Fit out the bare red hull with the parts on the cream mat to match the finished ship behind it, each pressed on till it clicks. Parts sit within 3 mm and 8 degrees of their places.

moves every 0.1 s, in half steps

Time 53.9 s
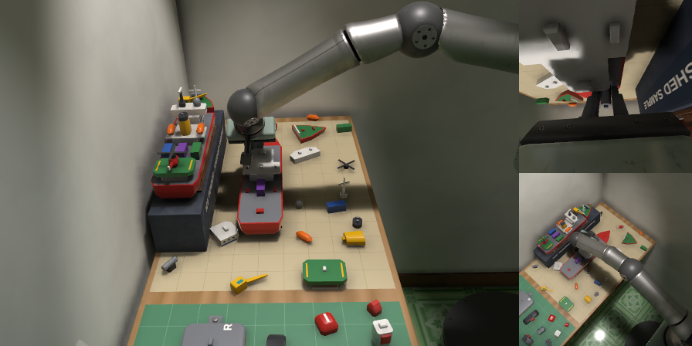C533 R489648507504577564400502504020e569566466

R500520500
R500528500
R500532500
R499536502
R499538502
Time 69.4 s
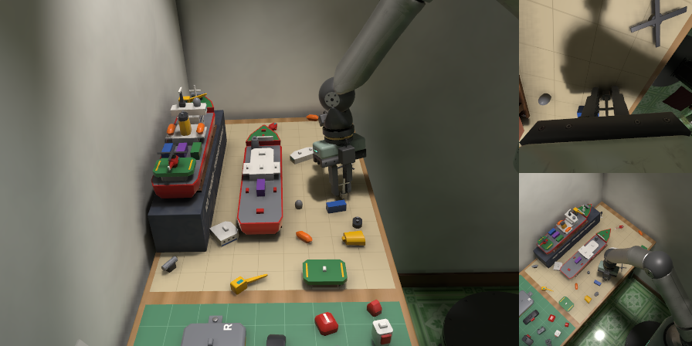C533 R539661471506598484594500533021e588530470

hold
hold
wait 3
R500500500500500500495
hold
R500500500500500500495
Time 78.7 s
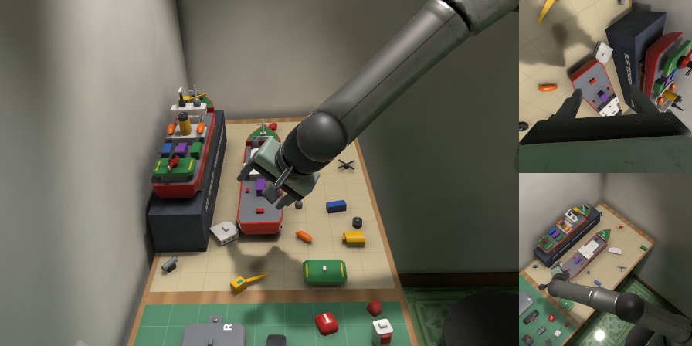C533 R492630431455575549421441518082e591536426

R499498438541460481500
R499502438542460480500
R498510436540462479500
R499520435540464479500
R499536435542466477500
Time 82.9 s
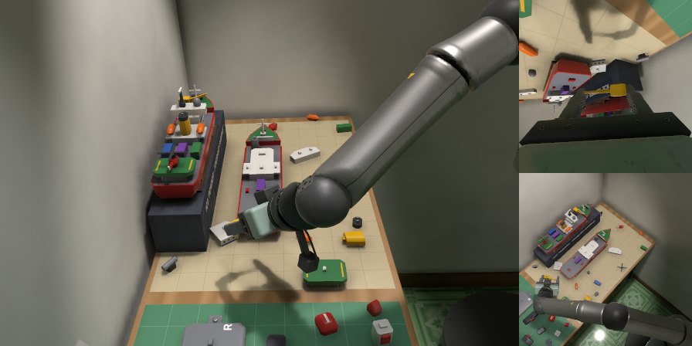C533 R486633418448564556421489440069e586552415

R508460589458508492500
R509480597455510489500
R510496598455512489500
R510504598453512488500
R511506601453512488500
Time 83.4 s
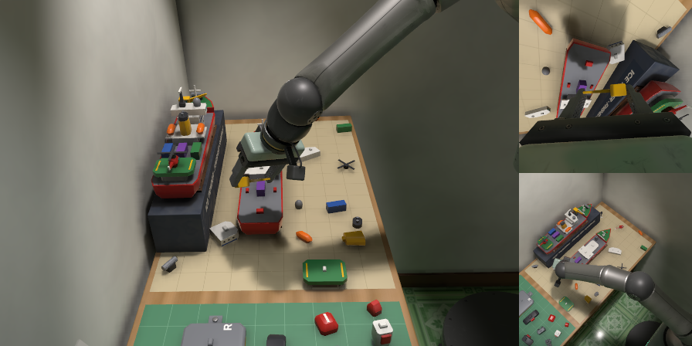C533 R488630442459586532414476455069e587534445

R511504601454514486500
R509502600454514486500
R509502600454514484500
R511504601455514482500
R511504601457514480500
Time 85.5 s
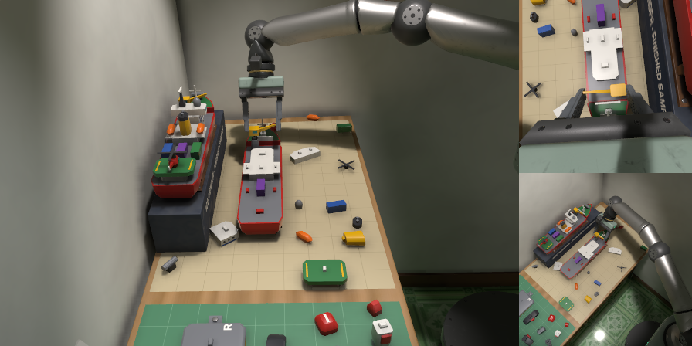C533 R494637507498587450400500503069e580574507

R498508499501500498500
R498508499
R500508500
R502508501
R500510500
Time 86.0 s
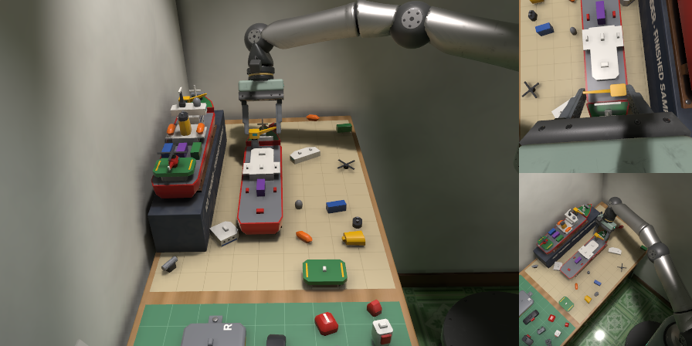C533 R494639506499587450400500503069e580576506

hold
hold
hold
R499502502500500500510
hold
hold
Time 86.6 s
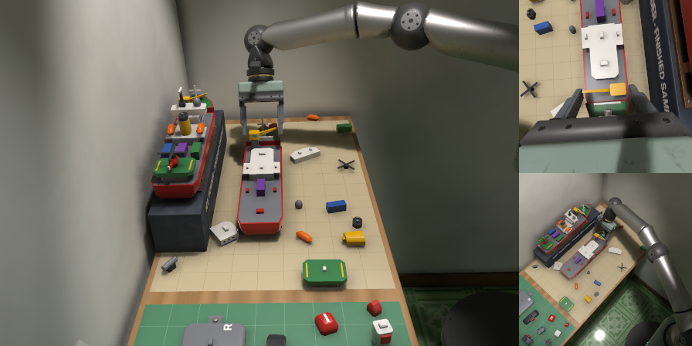C533 R494640507499587450400500503079e579577506

R501500498
hold
hold
hold
R500476513502500501500
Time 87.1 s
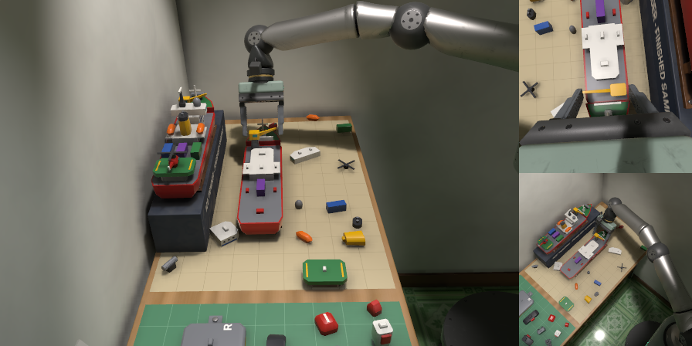C533 R494640507499587450400500503079e580576506

R500456523506500499500
R493458515524500499500
R484474497542500498460
R482482488551500497460
R482492488551500497460
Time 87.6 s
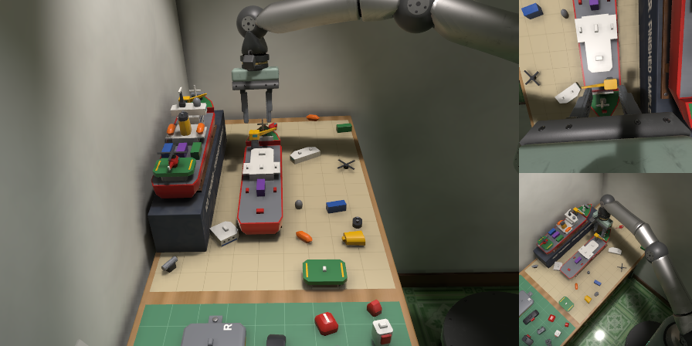C533 R491631508500598480400500503039e578565499

R483506489542500498460
R488516493531500500463
R493516497518500499500
hold
hold
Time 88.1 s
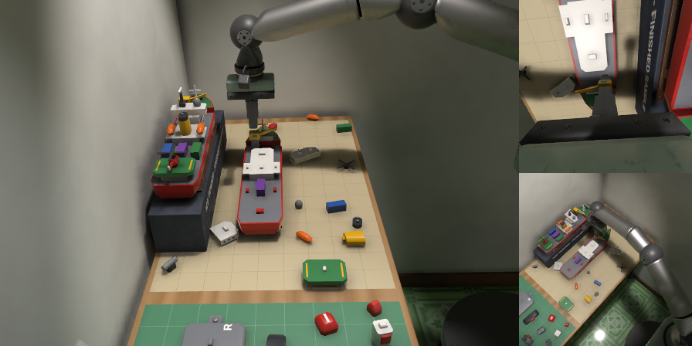C533 R489634507500600500400500504000e576560490

hold
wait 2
R501508498
R501516498
R502516501
R502512501
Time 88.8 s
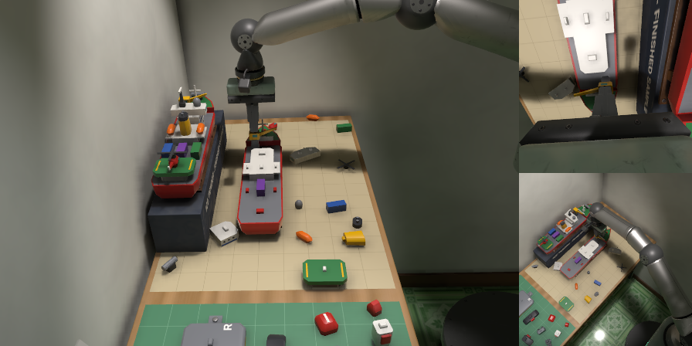C533 R489636506500600500400500503000e576561491

R500508500
R498508499
hold
hold
R500512500
R500520500
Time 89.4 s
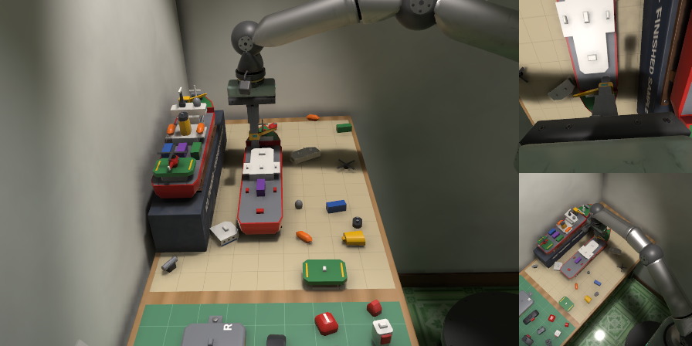C533 R489637507500600500400500504000e576561491

R500526500
R498532499
R498536499
R498540499
R500542500
hold
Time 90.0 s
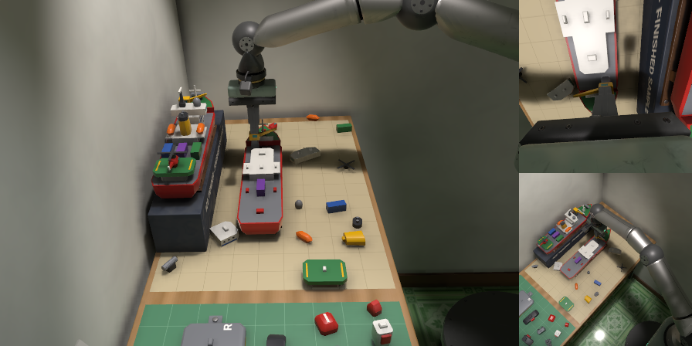C533 R489637506499600500400499504000e576561491

hold
R498524499
R498510499
R500508500
hold
hold
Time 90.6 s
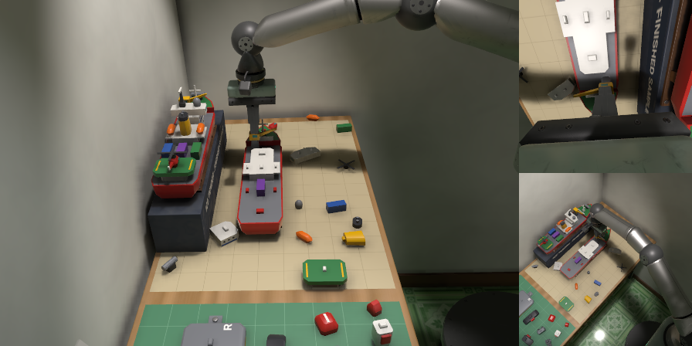C533 R489637506500600500400500503000e576561491

R507482495
R518460491500496503500
R539462480504492508500
R562484471505488509500
R569496456506484512500e567396500
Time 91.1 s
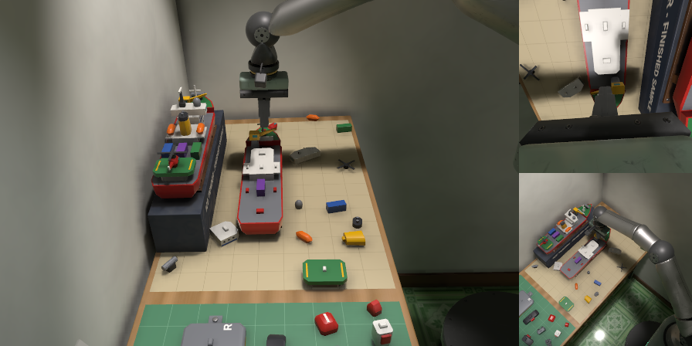C533 R495631503496600502400496499000e585543491

R566498440507478516500
R549500421512472520540
R519500407517466524540
R491500400521464525540
R474498402524466524518
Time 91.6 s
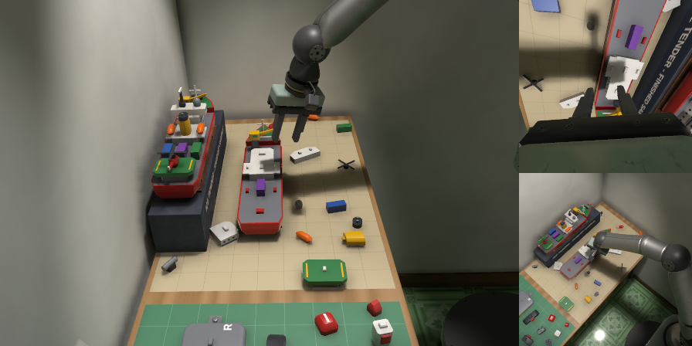C533 R506631481473596511408477469040e597524480

R466498403524466524500
R463496403525466523500
R463496403528468523500
R463496403531470522500
R464496404532472521500
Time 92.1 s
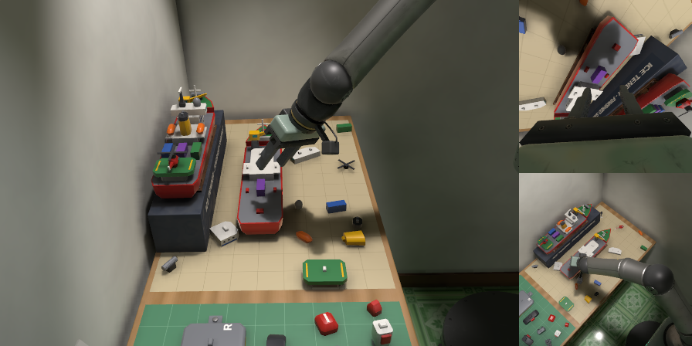C533 R497630454447582521429471436049e595523452

R464496404533472519500
R460498406535474520500
R453504408535476520500
R445516415532480518500
R436532430529484515500
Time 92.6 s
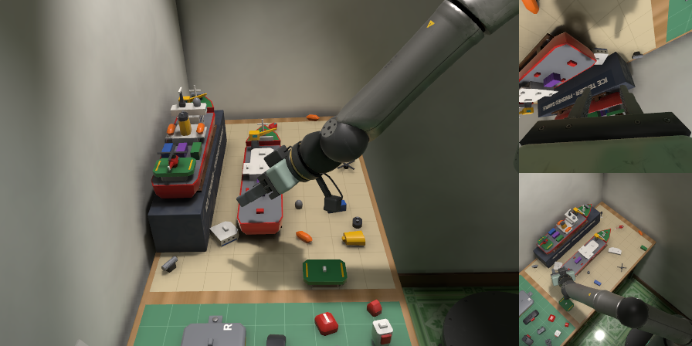C533 R485631428428563529452484414049e595534421

R426546445524488512500
R422556460518492509500
R421562470514494509500
R422564473513494506500
R428560478512496504500
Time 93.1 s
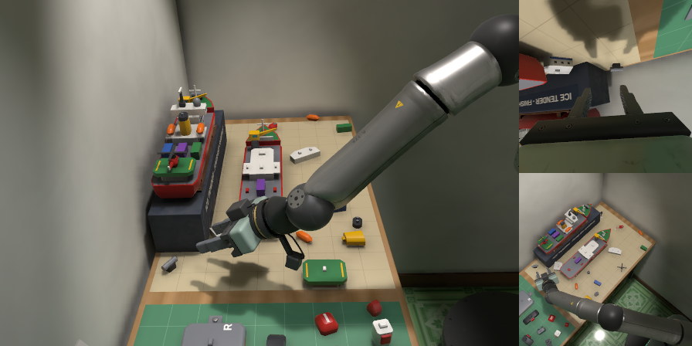C533 R465646415421552532461497408049e582562414

R437552482509496505500
R456538490
R480518499
R493504505502500501500
hold
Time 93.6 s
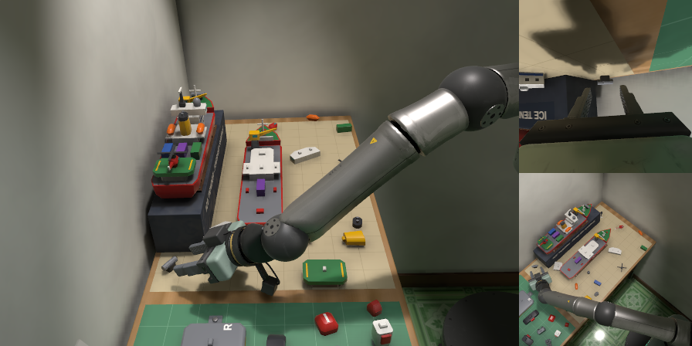C533 R455654412419549533462500407049e577579417

hold
hold
hold
R500500503
hold
hold
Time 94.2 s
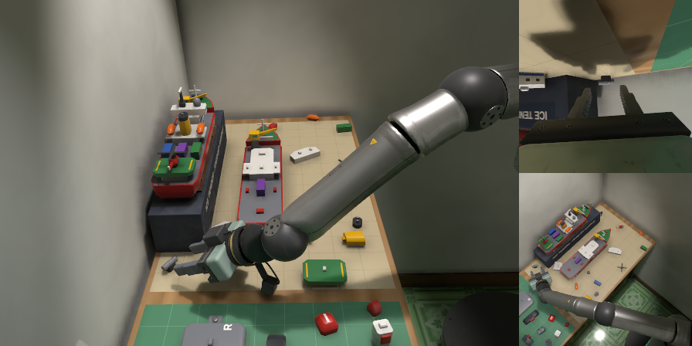C533 R455654413419548533462500407049e577579417

hold
R485508506500496500500
R470518512500494500500
R465522515
R467520512499498502500
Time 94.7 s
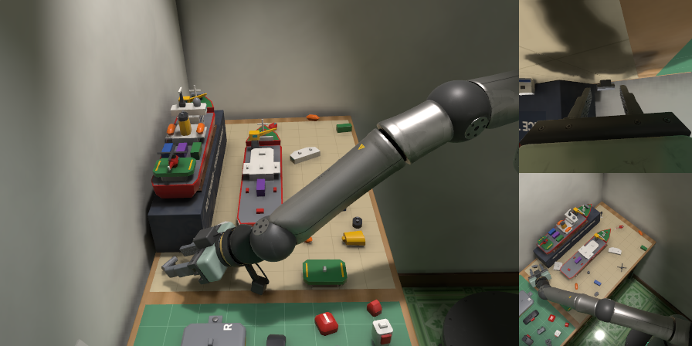C533 R450657415418549531465500406049e574586421

R472516509
R480512509
R489504507
R497502500
hold
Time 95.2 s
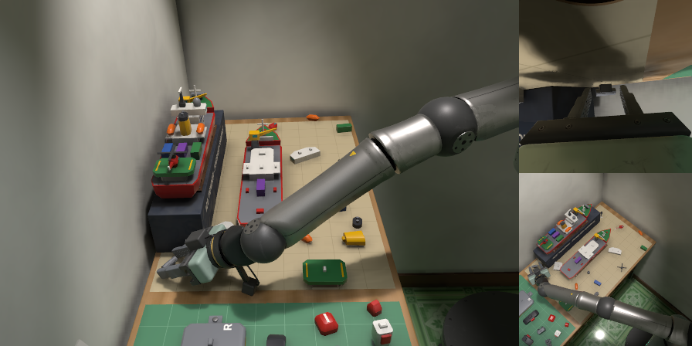C533 R445659416418548530465500406049e573595425

hold
hold
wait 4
R500500500500500500497
hold
R500500500500500500497
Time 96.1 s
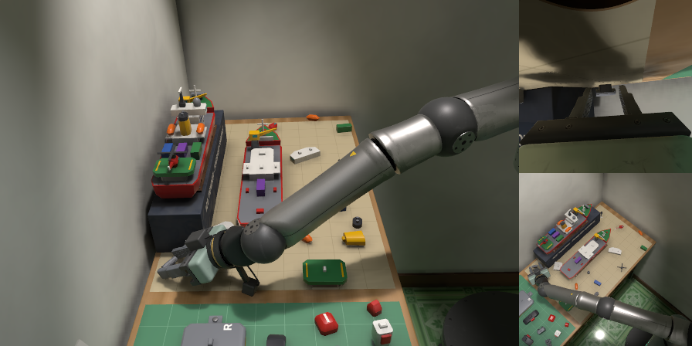C533 R445659416418548530465500406043e573595425

hold
R500500500500500500497
hold
R500500500500500500497
hold
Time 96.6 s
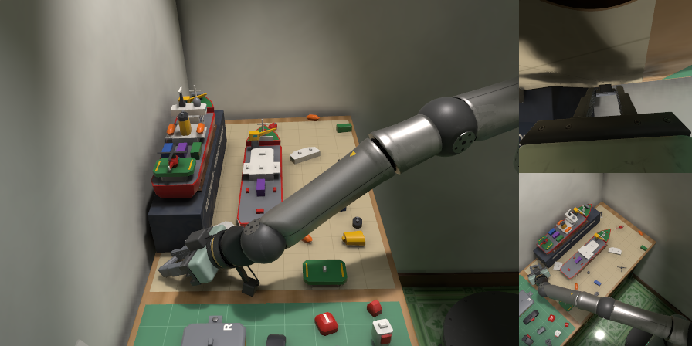C533 R445659416418548530465500406037e573595425

R500500500500500500497
hold
R500500500498500499497
hold
R500500500500500500497
hold
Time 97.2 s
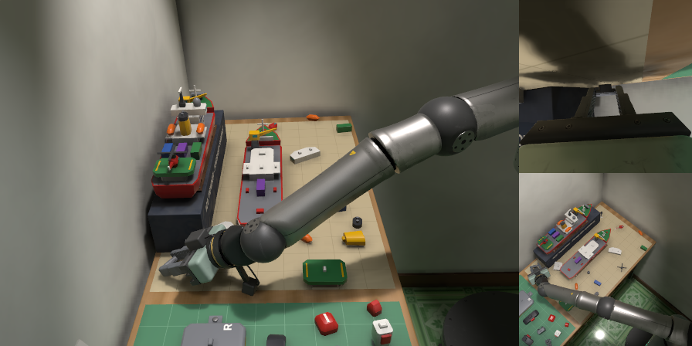C533 R445659416418549530465499406035e573595425

hold
R508486496500500500497
R520472491
R537464486
R553470486
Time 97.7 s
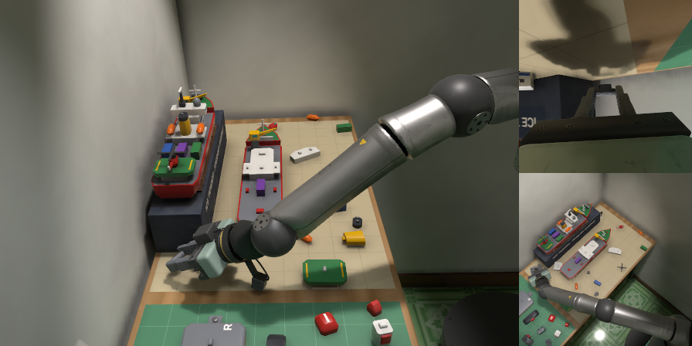C533 R451654414418548530466499406035e575584420

R561470485
R565470486e536420462
R569470491501502498500
R572468499500506497500
R575470525495516493500
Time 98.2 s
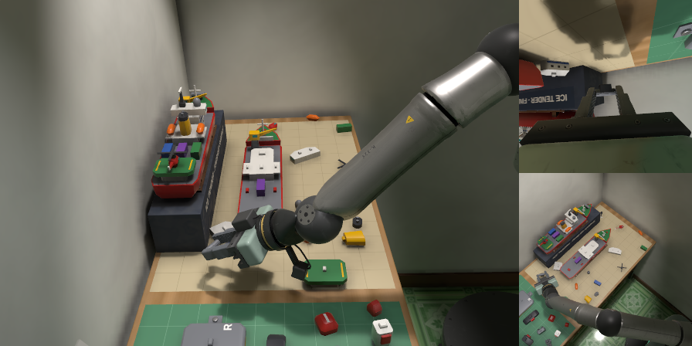C533 R470645413419550532463499407035e586561410

R578472553492526488500
R583480569492532488500
R585492574493536489500
R585500574496538489500
R585502576496538489500
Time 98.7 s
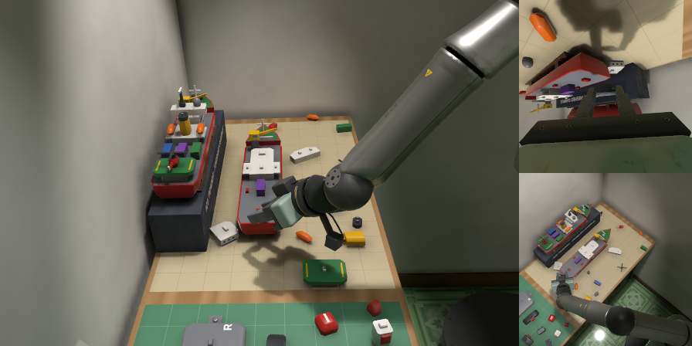C533 R493641433437559551436498423035e592544414

R585502576498538493500
R585502576499538494500
R586502575503538497500
R586502578504540498500
R586502575506540499500
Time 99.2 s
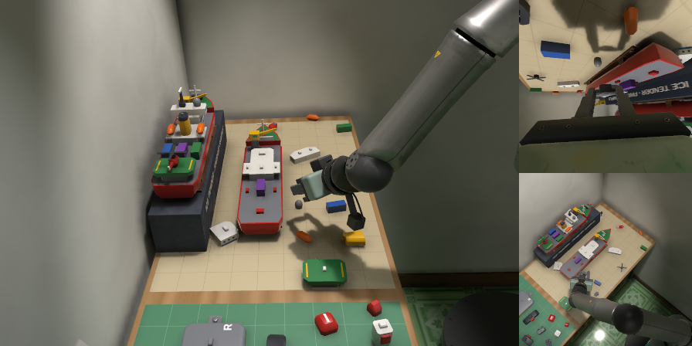C533 R516642454460560570413500451035e596536418

R585504576508538499500
R585508574512536502500
R583516572512536504500
R576532564512532504500
R563548556512526504500
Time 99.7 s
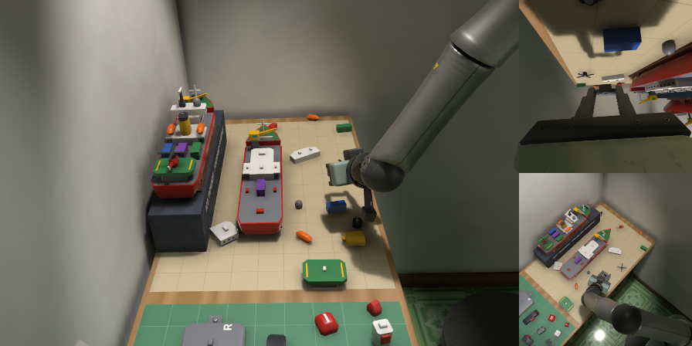C533 R538647473483551584402500480035e595538417

R539554534509516502500
R519552515503508500500
R505532504
R500510500
R500500500500500500500
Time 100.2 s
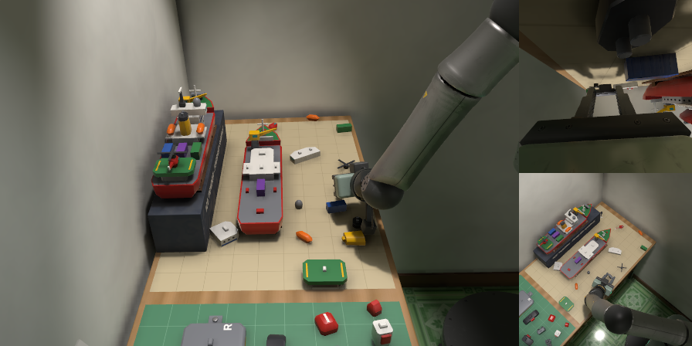C533 R542656477488549586401500486035e590547414

R500500500
R500502500
R500508500504500501500
R499516502507500501500
R499516502506500499500
R500512500503500500500
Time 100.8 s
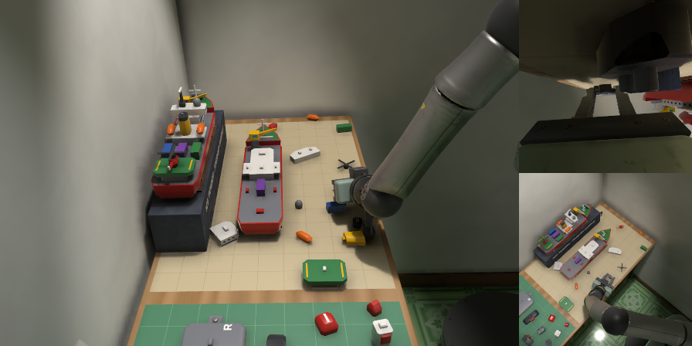C533 R542658477488546588401500486035e589551413

R500506500
hold
hold
hold
R500500500500500500510
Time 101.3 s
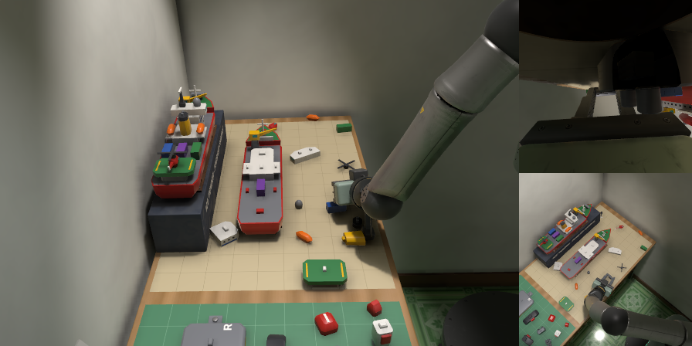C533 R542659477488545588401500486035e588552412

hold
hold
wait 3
R503488477497500500500
R505474455492502501500
R505474468472506503500
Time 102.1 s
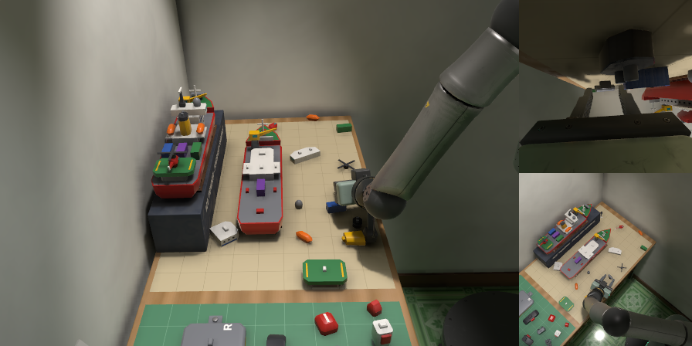C533 R543656472488548587401499487045e591548412

R502484494452508505500
R500490510444510506500
R498492512443512503500
R497494513442514502500
R499492514442514502503
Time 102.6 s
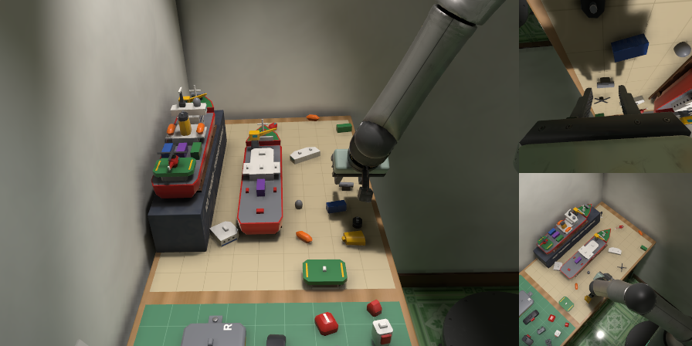C533 R543653473493584554400492499045e594527439

R500488513442514499500
R498486512443516497500
R497486510443516497500
R498486509447514496500
R499490507467508496500
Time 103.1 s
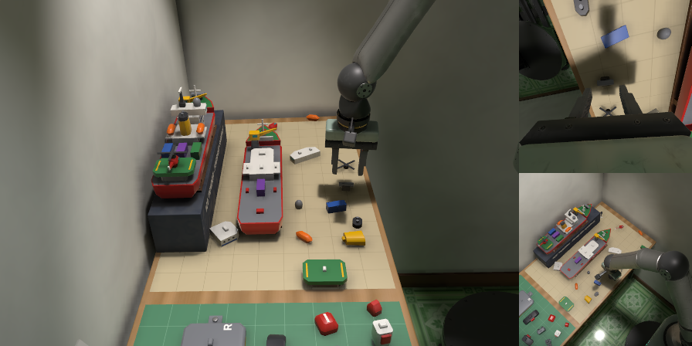C533 R543650476499600506401499516048e599520476

R499498502
R500502497496500499500
hold
hold
R501520498
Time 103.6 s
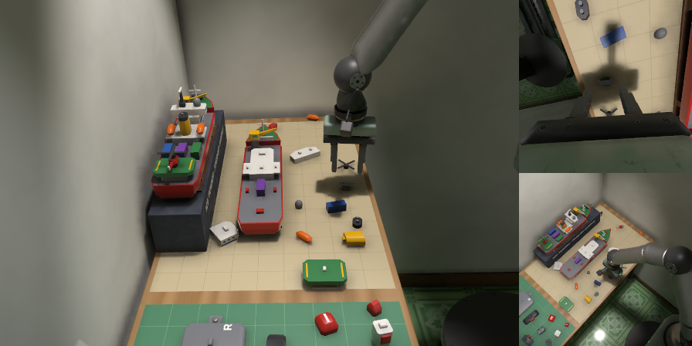C533 R542649476500600500402500517048e600521480

R500538500
R500542500
R500538500502500501493
R500530500
R500524500
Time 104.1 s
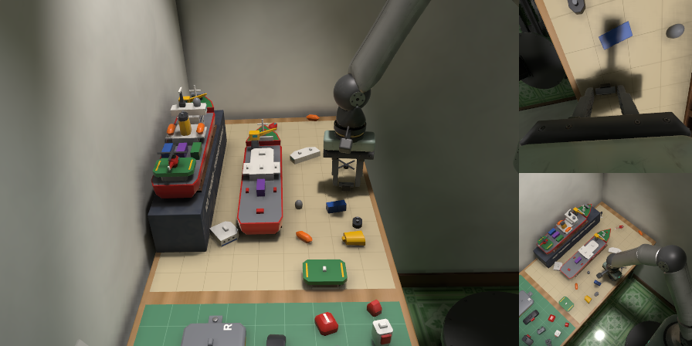C533 R542659476500600500402500517041e594526480

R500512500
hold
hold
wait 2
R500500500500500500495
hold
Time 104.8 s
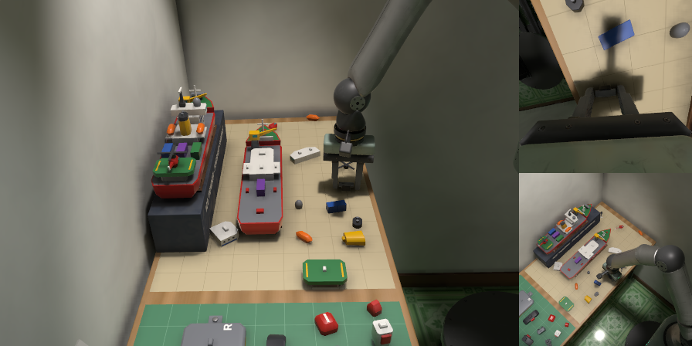C533 R542661476500600501402500517036e593527480

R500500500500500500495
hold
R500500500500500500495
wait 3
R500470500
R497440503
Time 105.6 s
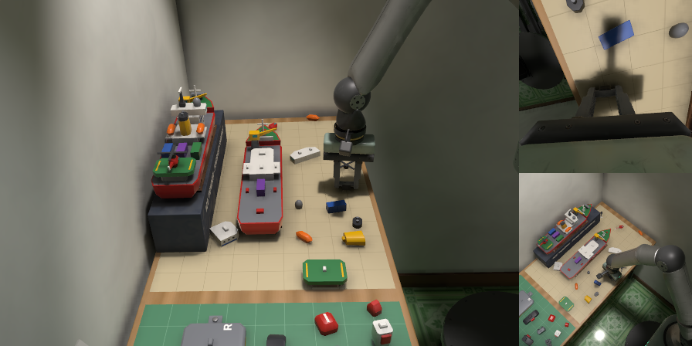C533 R542659476500600501402500517034e595526480

R491418511
R481410521
R469410532498498499500
R458422543498496499500
R445444558500496500500
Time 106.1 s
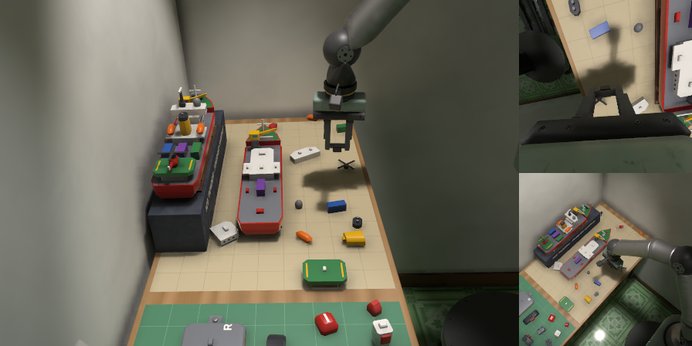C533 R537637482500600500401500516033e605518483

R435466568500494500500
R430484574500494500500
R427496577500494500500
R427500575502494501500
R426502576502494501500
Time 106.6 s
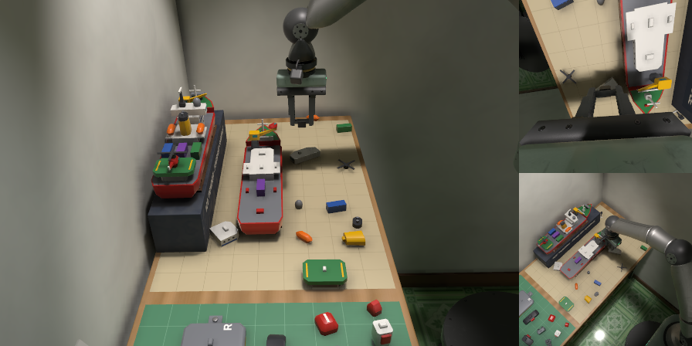C533 R516630503501600500401501510033e596530492

R427502577502494501500
R428508576500494503500
R431520570500494503500
R438534563502494501500
R459546541
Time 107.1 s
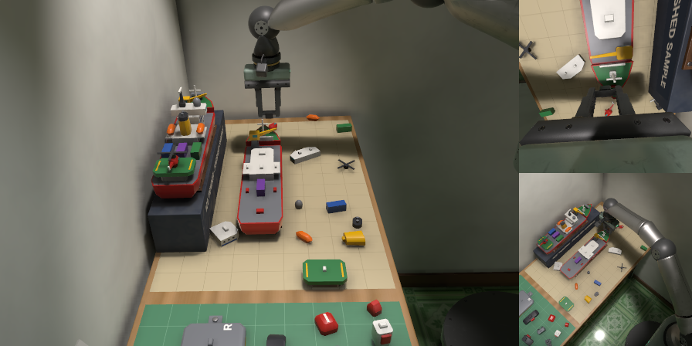C533 R497634522500600500400500504033e582555499

R481550518
R493530505
hold
R500500500
hold
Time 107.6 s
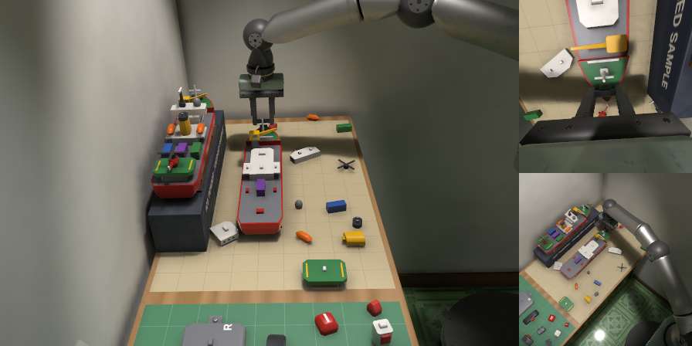C533 R495641525500600501400500504033e579563499

R500502500498500499492
R500506500
R498512499
R498512499500498500500
R500510500
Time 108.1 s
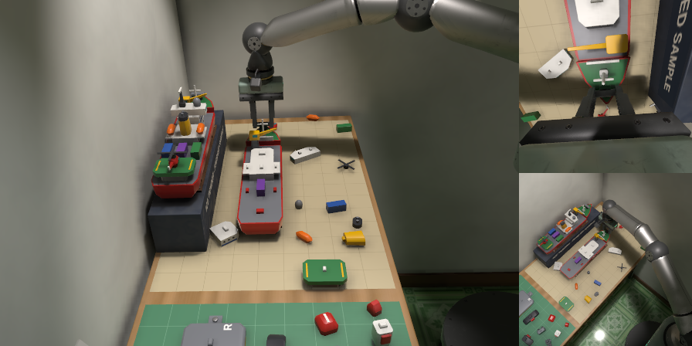C533 R494643525500600500400500503033e579565500

R500508500
R500508500
R500508500
R500510497
hold
hold
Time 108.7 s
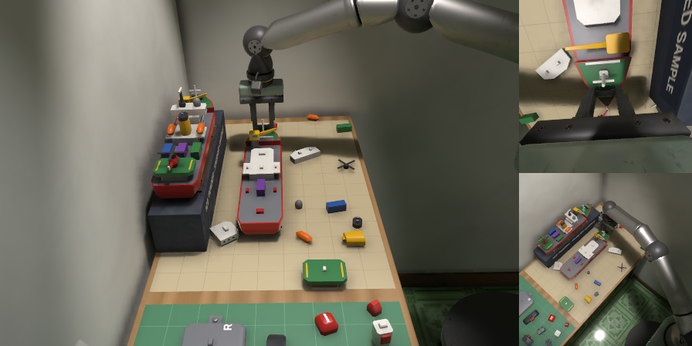C533 R494645525500600500400500503033e579565500

R501512498
R500520500
R500528500
R500532497
R500536497
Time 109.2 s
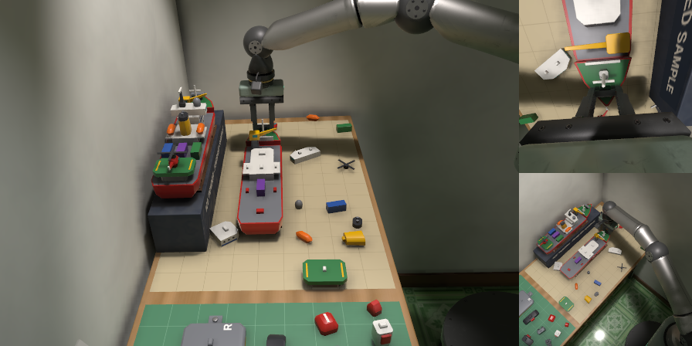C533 R494645525500600500400499503033e578566500

R500540497
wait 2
R501524498
R501512498
R501502498
R500498500
